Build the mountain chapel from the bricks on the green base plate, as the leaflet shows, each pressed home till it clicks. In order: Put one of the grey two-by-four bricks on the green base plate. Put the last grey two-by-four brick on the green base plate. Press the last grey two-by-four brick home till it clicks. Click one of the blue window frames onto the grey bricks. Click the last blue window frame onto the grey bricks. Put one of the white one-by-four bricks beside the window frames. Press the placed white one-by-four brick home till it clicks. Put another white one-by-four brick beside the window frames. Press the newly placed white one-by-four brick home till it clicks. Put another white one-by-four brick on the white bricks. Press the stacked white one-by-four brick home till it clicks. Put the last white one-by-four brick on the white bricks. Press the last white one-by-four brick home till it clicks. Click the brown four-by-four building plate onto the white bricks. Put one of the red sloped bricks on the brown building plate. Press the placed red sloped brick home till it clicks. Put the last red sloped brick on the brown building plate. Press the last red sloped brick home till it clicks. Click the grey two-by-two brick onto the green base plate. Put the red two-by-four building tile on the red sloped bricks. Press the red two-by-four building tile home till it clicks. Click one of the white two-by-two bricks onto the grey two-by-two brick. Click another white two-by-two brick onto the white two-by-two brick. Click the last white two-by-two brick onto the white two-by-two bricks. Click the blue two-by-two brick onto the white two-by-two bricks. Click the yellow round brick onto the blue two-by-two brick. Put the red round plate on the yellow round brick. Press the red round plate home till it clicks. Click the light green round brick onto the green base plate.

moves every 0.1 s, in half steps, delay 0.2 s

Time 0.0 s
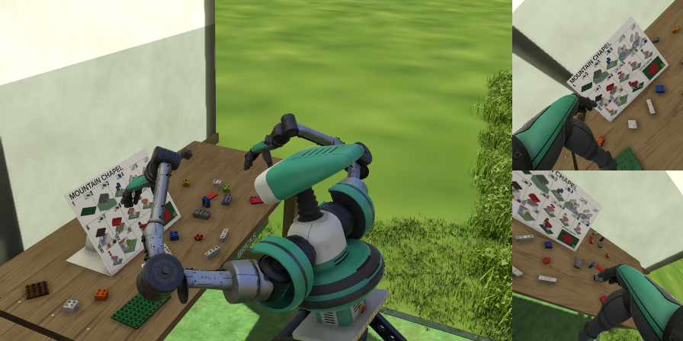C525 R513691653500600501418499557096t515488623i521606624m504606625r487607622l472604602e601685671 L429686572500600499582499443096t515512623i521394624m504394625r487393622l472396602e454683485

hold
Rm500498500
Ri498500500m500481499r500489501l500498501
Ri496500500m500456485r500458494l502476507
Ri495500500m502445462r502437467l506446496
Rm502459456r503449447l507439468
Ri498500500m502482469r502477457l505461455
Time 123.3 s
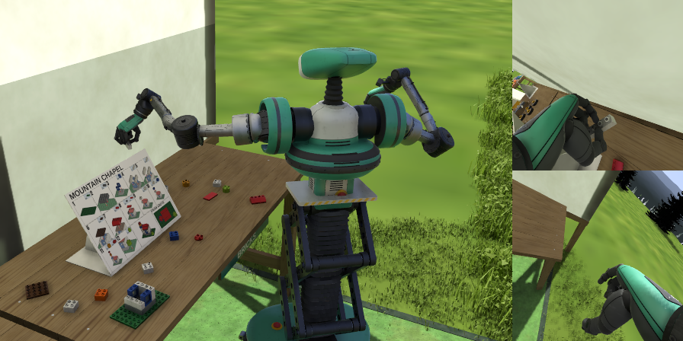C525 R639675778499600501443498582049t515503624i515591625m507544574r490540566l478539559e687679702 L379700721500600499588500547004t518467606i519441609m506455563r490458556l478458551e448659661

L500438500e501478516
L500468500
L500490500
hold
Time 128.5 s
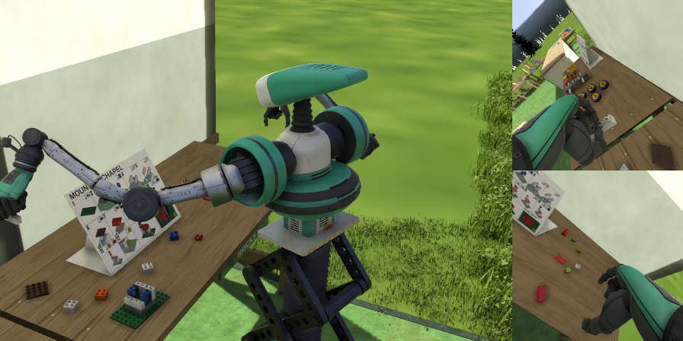C525 R530675729498600501407498536049t515503624i515591625m507544574r490540566l478539559e612679693 L347677536501600500547500588004t518467606i519441609m506455563r490458556l478458551e433666542

hold
L503500499
L520500501500510500500
L542502500500522500500
L562516501500542500500e542576449
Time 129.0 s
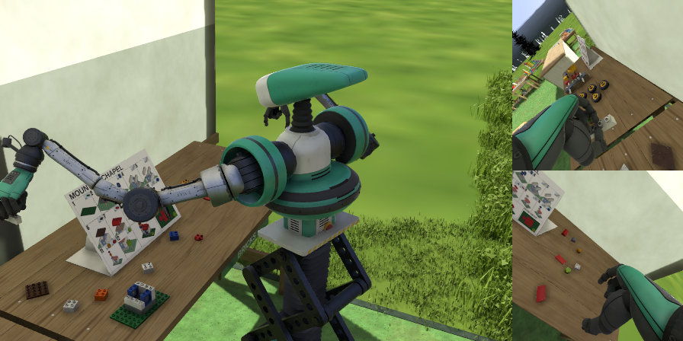C525 R530675729498600501407498536049t515503624i515591625m507544574r490540566l478539559e612679693 L347677536501600500547500588004t518467606i519441609m506455563r490458556l478458551e433666543

L569532500500556500500e558590448
L572544499500564500500e570586442
L567544499501570498500t501493497i501509495r499499500e574576447
L564544500501572498500
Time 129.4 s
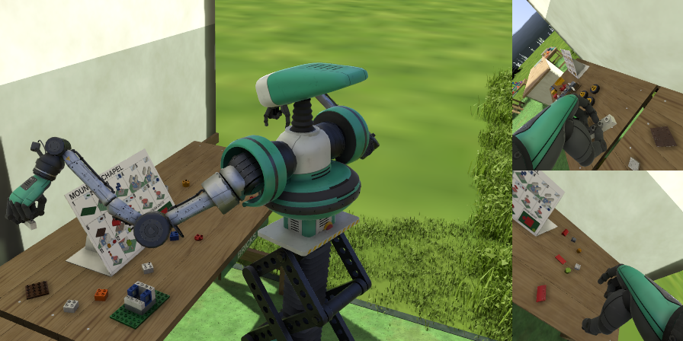C525 R530675729498600501407498536049t515503624i515591625m507544574r490540566l478539559e612679693 L359681536500600499572500569004t518467606i519441609m506455563r490458556l478458551e441680533

L561542498501572498500
L559540497500570500500
L556540498500570500500
L554540499501572498500
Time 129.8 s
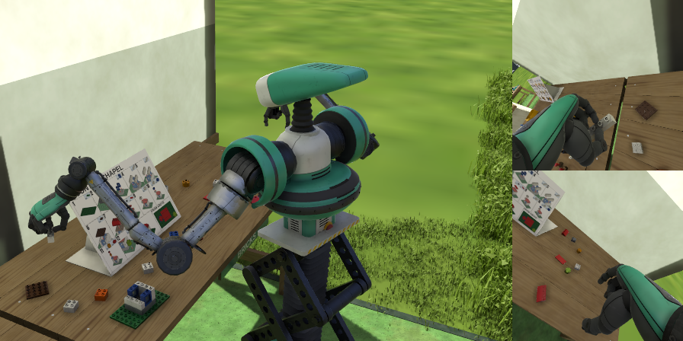C525 R530675729498600501407498536049t515503624i515591625m507544574r490540566l478539559e612679693 L372690536501600500597499526004t518467607i518441608m506455563r490457556l478458551e456694525

L551538500499572497500
L551536500498572499500
L551536500500570500500
L551538500501570498500
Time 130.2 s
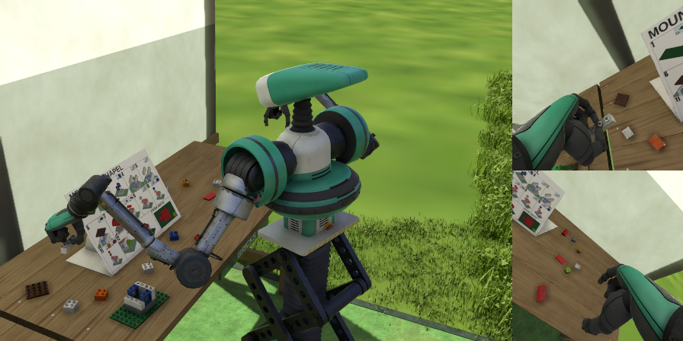C525 R530675729498600501407498536049t515503624i515591625m507544574r490540566l478539559e612679693 L382697535501600500598499482004t518467607i518441608m506455563r489457556l478458551e467703523

L551538500501572498500e531502477
L551538500501572498500e536486453
L551536500501572498500e540472435
L554538499501572498500e537466438
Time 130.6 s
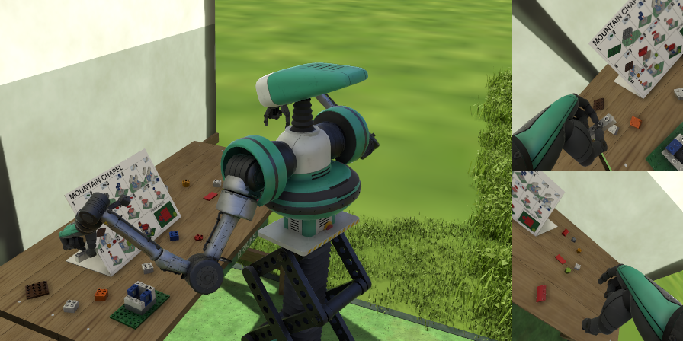C525 R530675729498600501407498536049t515503624i515591625m507544574r490540566l478539559e612679693 L394706536501600500573499431004t518467607i518441608m506455563r489457556l478458551e475705520

L554540499501572498500e530466448
L554544499498572499500e526462450
L555548502498572499500e522454449
L557552501501572498500e518452453
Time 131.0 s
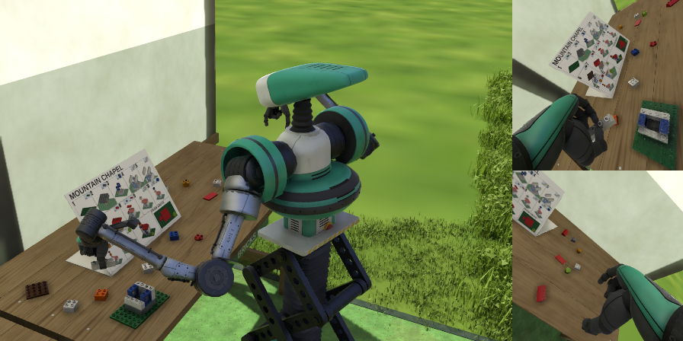C525 R530675729498600501407498536049t515503624i515591625m507544574r490540566l478539559e612679693 L405713535501600500530499405004t518467607i518441608m506455563r489457556l478458551e482699508

L557556501501570498500e512456461
L554566499501568498500e505470476
L547574500500566500500e497468479
L533570500500548500500e494476486
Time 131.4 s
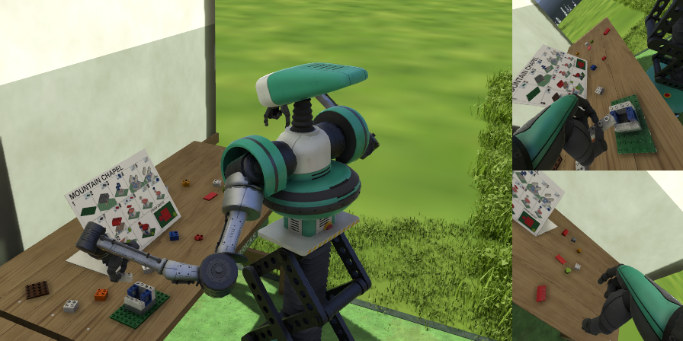C525 R530675729498600501407498536049t515503624i515591625m507544574r490540566l478539559e612679693 L417724535501600499480499402004t518467607i518441608m506455563r489457556l478458551e487690499

L516560499500524500500e495490496
L504536500
L500514500500502500500
hold
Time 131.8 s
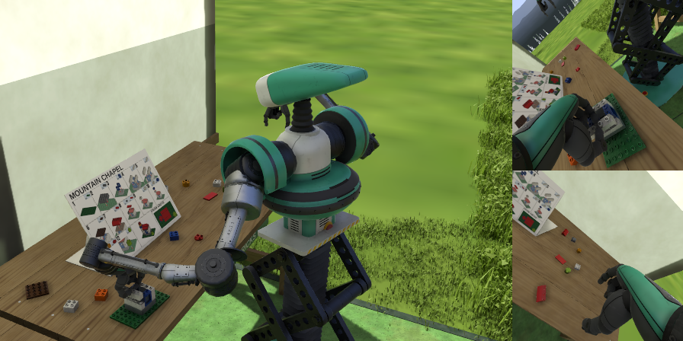C525 R530675729498600501407498536049t515503624i515591625m507544574r490540566l478539559e612679693 L422737535501600499454499411004t518467607i518441608m506455563r489457556l478458551e486686496

hold
hold
hold
L503500504493504501500
L505500507488508503500
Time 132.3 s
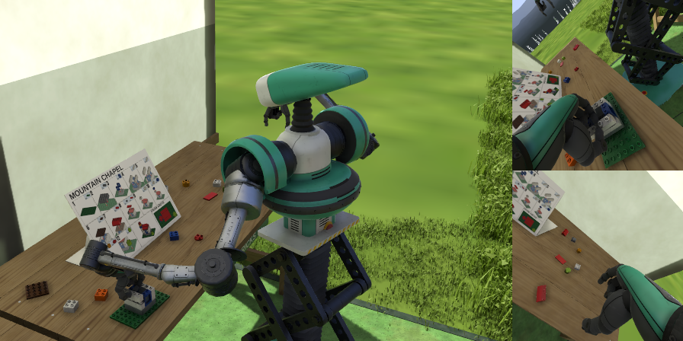C525 R530675729498600501407498536049t515503624i515591625m507544574r490540566l478539559e612679693 L422739535501600499453499412004t518467607i518441608m506455563r489457556l478458551e486686496

L505502507490508502500
L502504501
L500506500
L500508500
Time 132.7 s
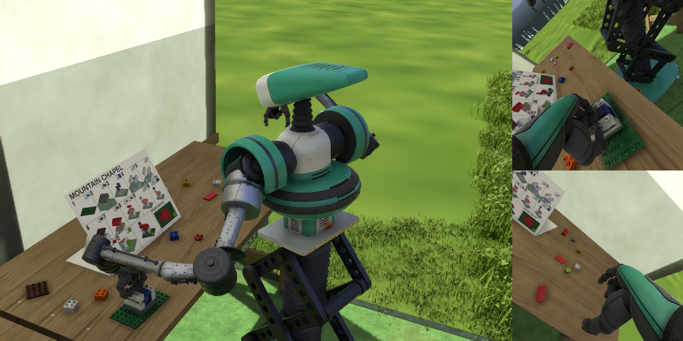C525 R530675729498600501407498536049t515503624i515591625m507544574r490540566l478539559e612679693 L423739536500600492449494414004t518467607i518441608m506455563r489457556l478458551e485685496

L500506500
L500504500t499494497i501506497
L500500500t500498499i500502499
Lt500501500i500499500
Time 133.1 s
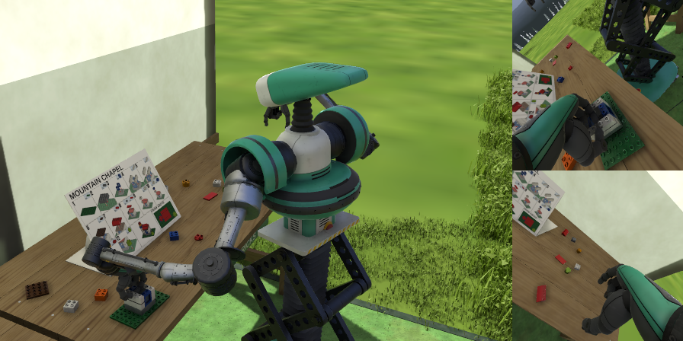C525 R530675729498600501407498536049t515503624i515591625m507544574r490540566l478539559e612679693 L423740536500600493449494414004t518467607i518441608m506455563r489457556l478458551e485685496

L500498500t500502500i500499500
L500496500t500503501i500498500
L500486500t500503501i500498500
L500474500t500502500i500498500
L500458500t499507500i499492500m500501505r500501502l500500502
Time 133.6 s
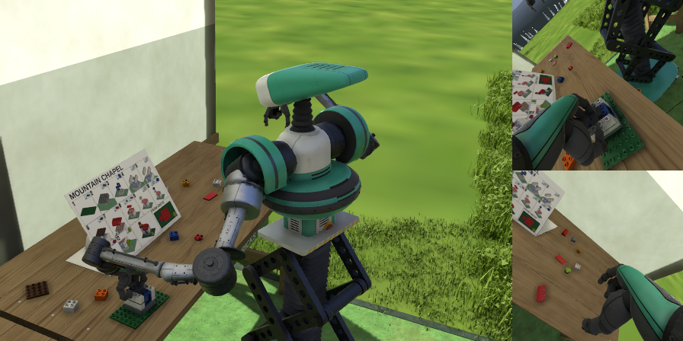C525 R530675729498600501407498536049t515503624i515591625m507544574r490540566l478539559e612679693 L423740536500600493449494414007t518469607i518440609m506455563r489457556l478458551e485685496

L501450498t498511501i498487499m500500506r500502506l501502505
L498464495498500499500t497515504i497484501m500500506r500501504l501504505
L495484491496500498500t497515510i498483510m500500506r501503504l500501504
L494498490495500497500t499514514i499486516m500501505r501502504l500500503
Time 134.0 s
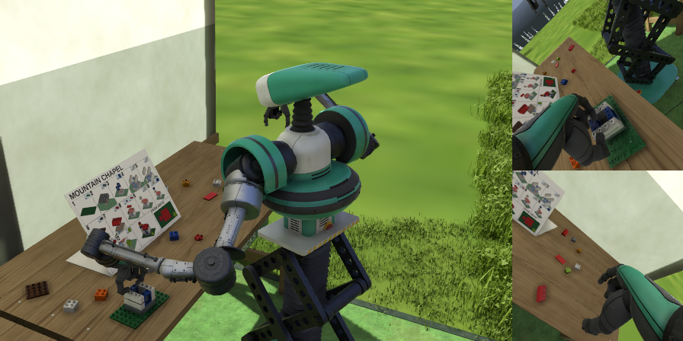C525 R530675729498600501407498536049t515503624i515591625m507544574r490540566l478539559e612679693 L423732535500600493450494414018t517477608i517431608m506456567r490458558l478458553e485684495

L494500490494500499500t502510512i500492513l501500503
L494500490494500499500m500500502r500500502l501501503
L494498490t501501502i500498502r500499501l500500501
L494500490495500497500t500501501r500499501l500500501
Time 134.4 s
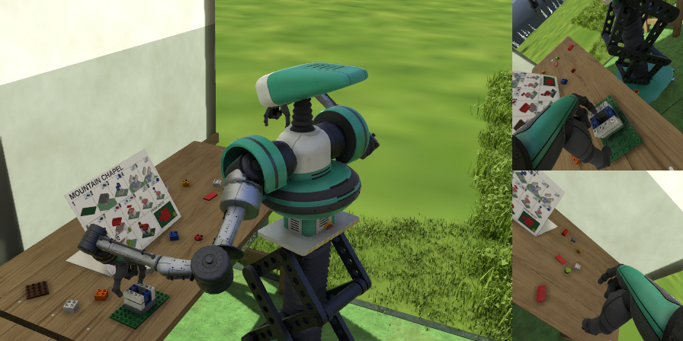C525 R530675729498600501407498536049t515503624i515591625m507544574r490540566l478539559e612679693 L422731534501599489449491414046t515495622i515412623m506457573r491461564l478460558e484683495

L493500488494500499500
L493500488494500499500t498501500r499500501
L494500488496500500500
L494500490496500498500
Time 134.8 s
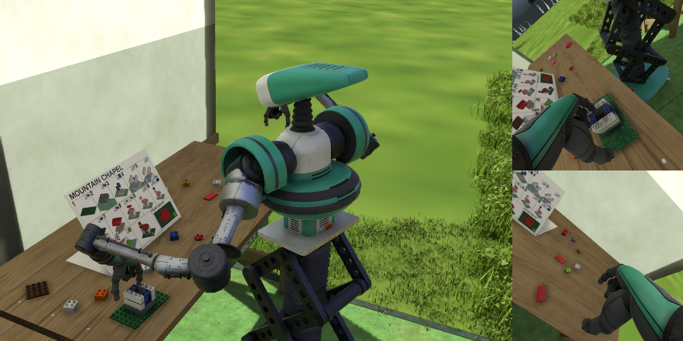C525 R530675729498600501407498536049t515503624i515591625m507544574r490540566l478539559e612679693 L421731532502599486449489414049t517496624i515410625m506456574r491460565l478461559e482682495

L494500490495500497500
L494498490494500499500
L494498490494500499500
L494500490
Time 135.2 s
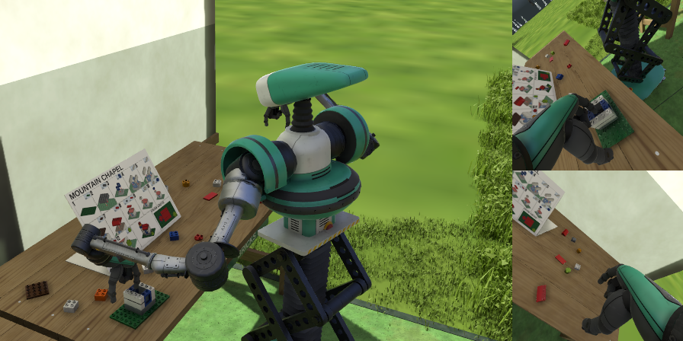C525 R530675729498600501407498536049t515503624i515591625m507544574r490540566l478539559e612679693 L419731529503598482449486415049t515497624i515409625m506456574r490460566l478461560e480681495

L495502491496500498500
L496504494496500498500
L499508497
L501516498
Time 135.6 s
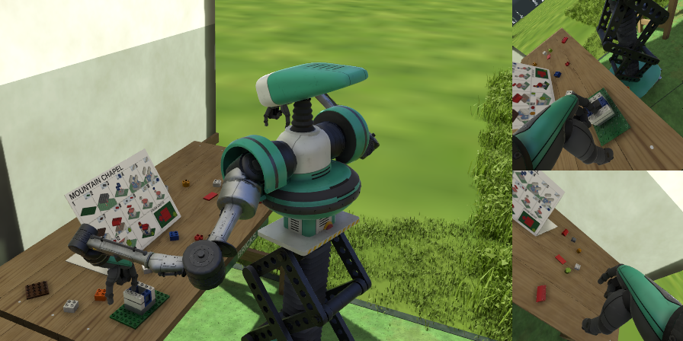C525 R530675729498600501407498536049t515503624i515591625m507544574r490540566l478539559e612679693 L418731527503598480449484415049t515497624i515409625m506456574r490460566l478461560e479680495

L503522499
L503524499
L501524498
hold
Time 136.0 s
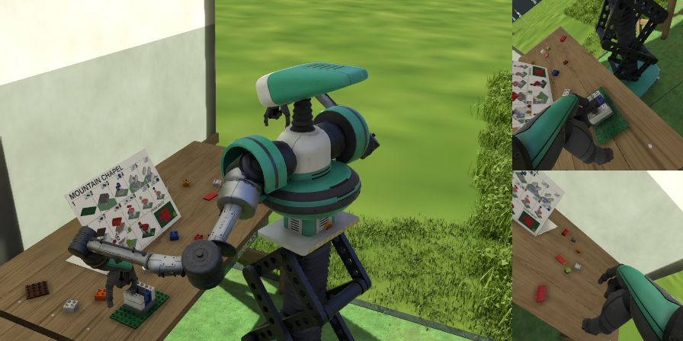C525 R530675729498600501407498536049t515503624i515591625m507544574r490540566l478539559e612679693 L418733526504598478449484416049t515497624i515410625m506456574r490460566l478461560e478680495

L498522495
L496522489i500497500
L495520487i500496500e503494495
L495520487
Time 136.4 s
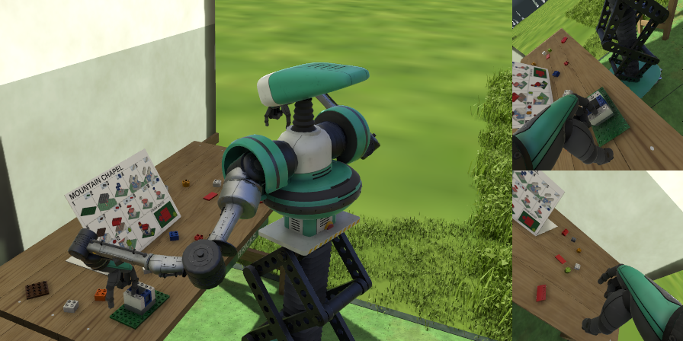C525 R530675730498600501407498536049t515503624i515591625m507544574r490540566l478539559e612679693 L418734527505598481449486415048t515497624i515412625m506456574r490460566l478461560e478680495

hold
L499520493
hold
L500518496i499502501
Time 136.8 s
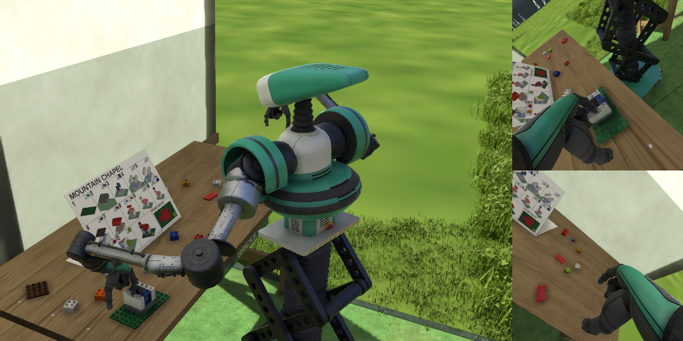C525 R530675730498600501407498536049t515503624i515591625m507544574r490540566l478539559e612679693 L418734526505598481449486415050t515497624i515407625m506456574r490460566l478461560e478679495

L501512498
L502504501
L501498503i500502501
L501492503i500502501
L499484502
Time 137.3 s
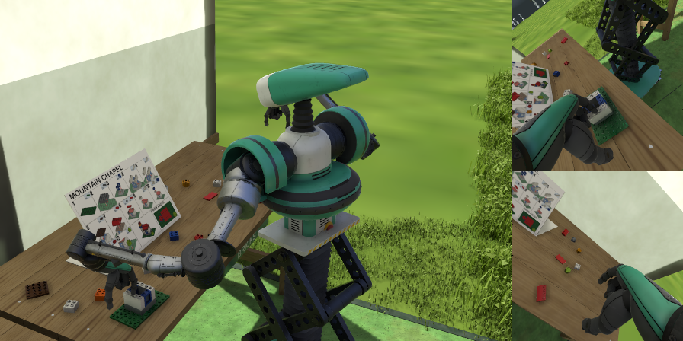C525 R530675729498600501407498536049t515503624i515591625m507544574r490540566l478539559e612679693 L418733526505598480449486415049t515497624i515409625m506456574r490460566l478461560e478679495

L492476503497496501500
L462482515499486502500
L429492528504474502500t500499499i500498499
L402498537505456503500t501495494i500504492
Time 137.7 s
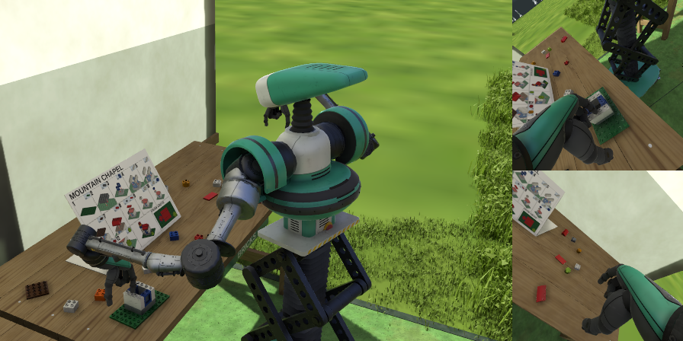C525 R530675729498600501407498536049t515503624i515591625m507544574r490540566l478539559e612679693 L417731526504598478450484415049t515497624i515411626m506456574r490460566l478461560e478679495

L392500539505440503500t501489486i500508486
L393500538506432505500t501489484i501511483e450484525
L401498535508430506500t501490488i502510489
L408498534507430508500t501491494i502510495
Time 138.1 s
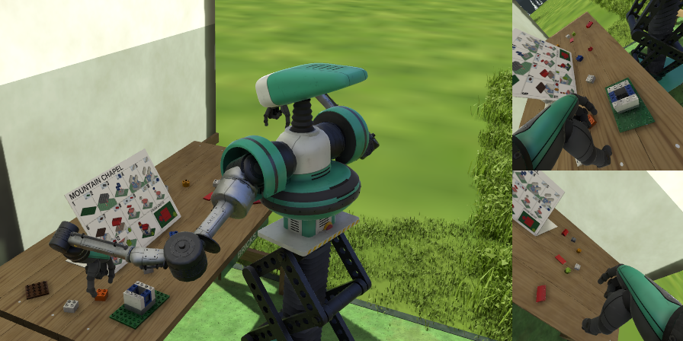C525 R530675729498600501407498536049t515503624i515591625m507544574r490540566l478539559e612679693 L403730532508598482470485406043t515493621i515414622m506456574r490460566l478461560e466677500

L411500533507430508500t500499499i500500501l500500499
L411502533505430509500t500499500i500502500l501500500
L411502533504430511500t500498500i500502500
L411504533504430511500
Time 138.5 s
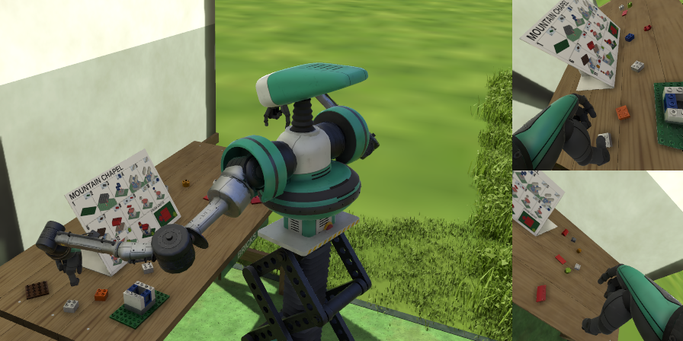C525 R530675729498600501407498536049t515503624i515591625m507544574r490540566l478539559e612679693 L381730541512599492524489404023t517479607i517427608m506456574r490460566l478461560e459675504

L410510535504430511500t500499499i501503499
L407520537502430510500t500496499i501506498m500500498r500499498l500500498
L405528536499432511500t500499500i500500499m499500500r500499500l500501500
L413544534499438511500m500500501r500500501l500500501
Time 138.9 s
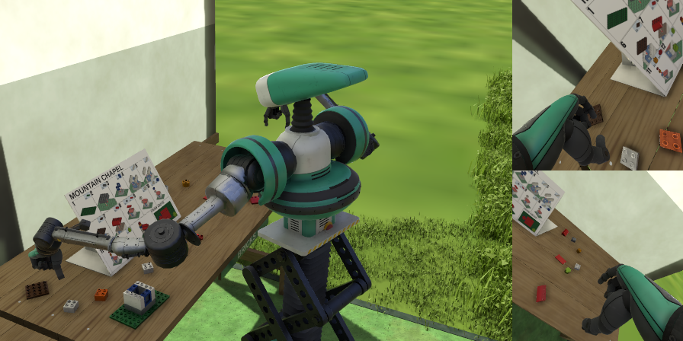C525 R530675729498600501407498536049t515503624i515591625m507544574r490540566l478539559e612679693 L363731548508600498567493427020t517478607i517429608m506456574r490460566l479461560e453674509

L428558530500448509500m500500501l500500501
L456562523499466506500
L481552513497482505500
L496532505
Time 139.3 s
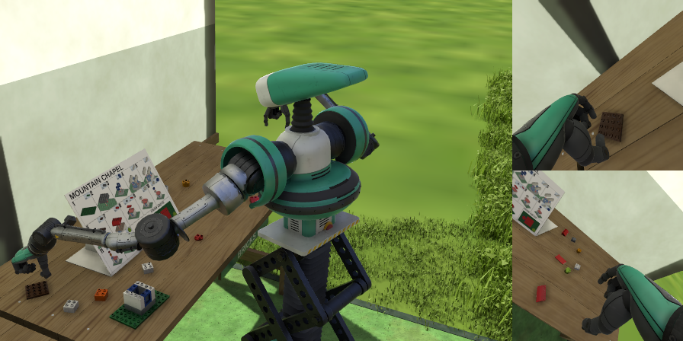C525 R530675729498600501407498536049t515503624i515591625m507544574r490540566l478539559e612679693 L346740554503600500592497461019t517477607i517430607m506456574r490460566l479461560e446678522

hold
L500502500
hold
L502502501
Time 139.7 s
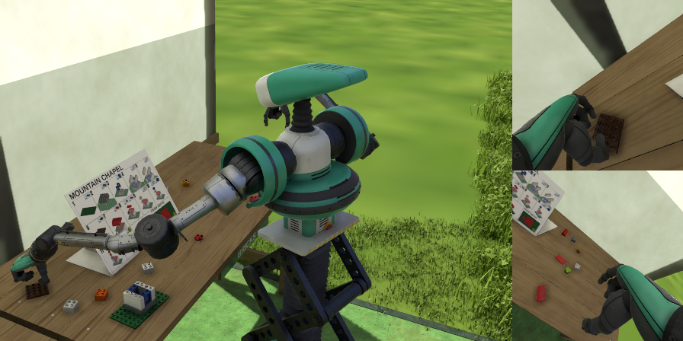C525 R530675729498600501407498536049t515503624i515591625m507544574r490540566l478539559e612679693 L343747556501600499595499469019t517477607i517429607m506456574r490460566l478461560e445682527

L502512501
L502522501
L502530501
L500528500
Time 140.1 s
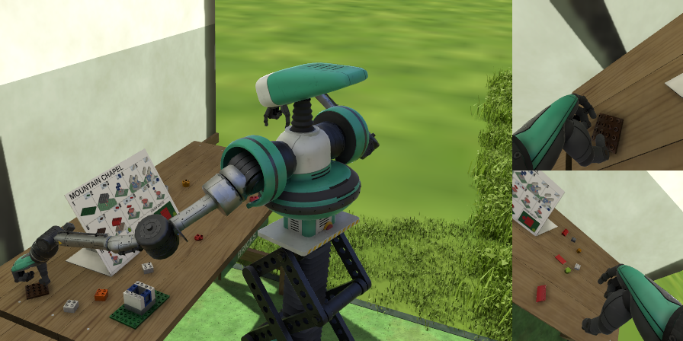C525 R530675729498600501407498536049t515503624i515591625m507544574r490540566l478539559e612679693 L343748556501600499595499469019t517477607i517429607m506456574r490460566l478461560e445682527

L500522500
L500516500t500497500i500502501
L500510500t501495500i501504501
Li501505500
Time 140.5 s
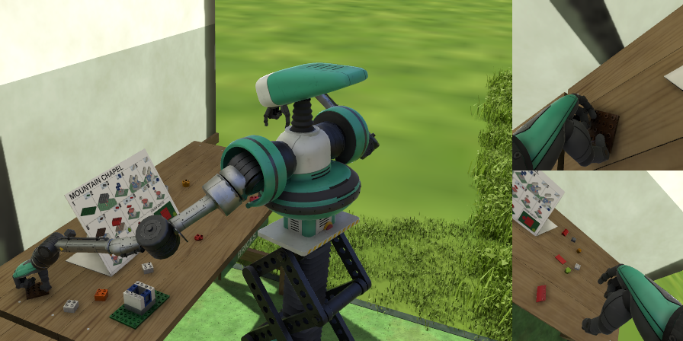C525 R530675729498600501407498536049t515503624i515591625m507544574r490540566l478539559e612679693 L343753556501600499595499469019t517477607i517429607m506456574r490460566l478461560e445684530

Lt501498500i501505500
L500506500t500500499i500503498r500500499
Lt500496498i500505497m500500497r500500497l501500497
Lt500493498i501507497
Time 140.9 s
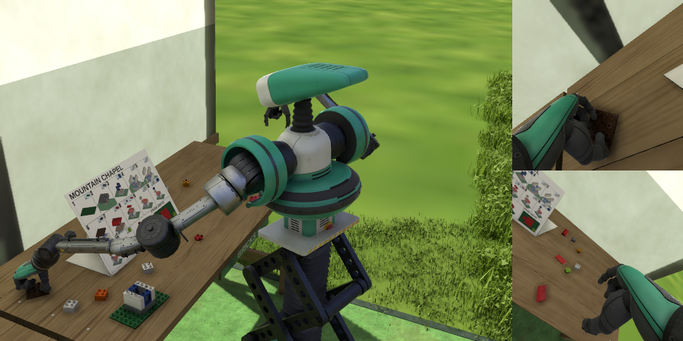C525 R530675729498600501407498536049t515503624i515591625m507544574r490540566l478539559e612679693 L343754556501600499595499469015t517475607i518432608m506456574r490460566l478461560e445684531

Li501507497m500500497r500500497
Lt501493498i502509497m500500497r500500497l501499497
L500500500m500500497
L501480498m500500497r500500497
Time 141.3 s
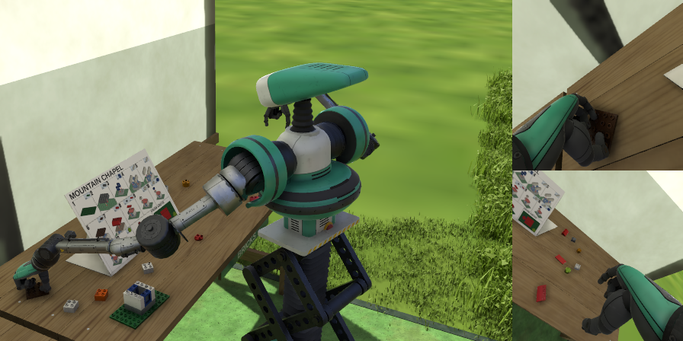C525 R530675729498600501407498536049t515503624i515591625m507544574r490540566l478539559e612679693 L343754556501600499595499469015t517474606i517432608m506456571r490460563l479461557e445684531

L505456494500504500500m500500497r500499497l500500498
L520430476500520500500
L540420457500540500500m500500497r500499497l500500498
L559420442501556498500
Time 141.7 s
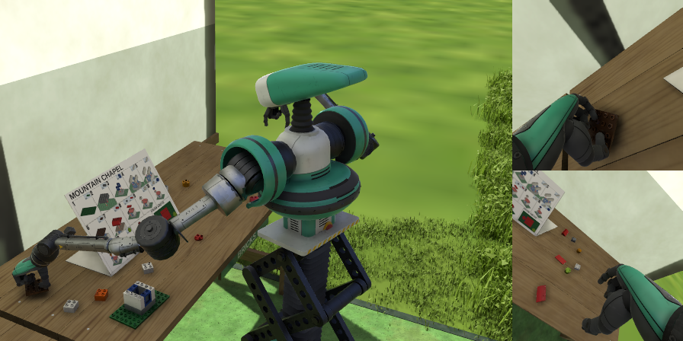C525 R530675729499600501407498536049t515503624i515591625m507544574r490540566l478539559e612679693 L343750555501600499595499468015t517474607i518433608m506456567r490460560l479460554e445683527

L569426435503560499500m500500497r500499498l500499498
L565438438503546499500e547480438
L562448441501526498500e554508453
L561456438501514498500m500499499r500499499l500499499e557520459
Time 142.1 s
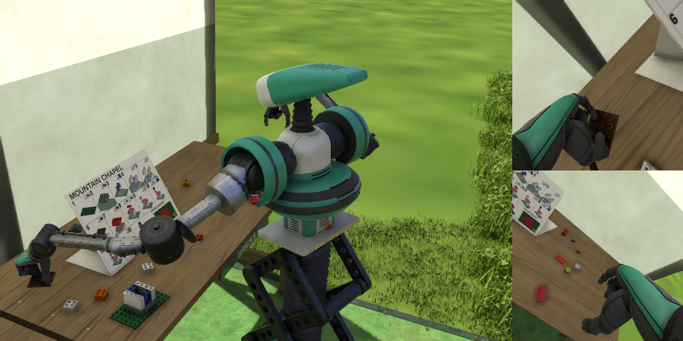C525 R530675729498600501407498536049t515503624i515591625m507544574r490540566l478539559e612679693 L355733543501600499576499435015t517474607i518433608m506456564r490459557l478459552e451673510

L565458434
L562466435
L551486445
L533504463
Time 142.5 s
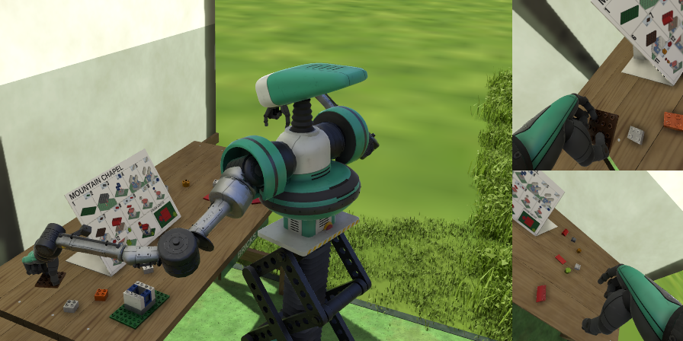C525 R530675729498600501407498536049t515503624i515591625m507544574r490540566l478539559e612679693 L368724531500600500570500429016t517474607i518433608m506455563r490458556l478458551e463676501

L518510482
hold
hold
hold
